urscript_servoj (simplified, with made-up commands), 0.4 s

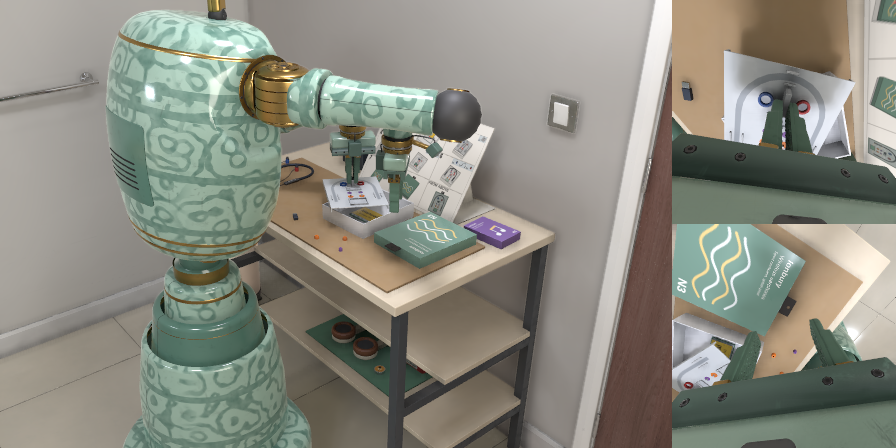R joints 99 60 -109 131 103 -90 -31, 374 -241 150, 0 -1 -100, -75 -66 0, 60. L joints 51 6 -54 91 93 -142 -6, 463 23 91, 0 1 -100, 86 -50 0, 6. Torso joints 274. Base. Camera -641 -1323 844, 55 70 -45, 79 -62 -1
right: servoj([1.7323, 1.0389, -1.9025, 2.2853, 1.7920, -1.5772, -0.5444])
right: rq_move(115)
left: servoj([0.8954, 0.1019, -0.9419, 1.5843, 1.6193, -2.4803, -0.1048])
left: rq_move(241)
set_torso([0.274])
set_base([0.000, 0.000, 0.0000])

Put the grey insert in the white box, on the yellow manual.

left: servoj([0.9160, -0.0036, -0.9422, 1.4669, 1.5230, -2.4279, -0.7198])
left: rq_move(242)
set_base([0.000, 0.000, -0.0001])
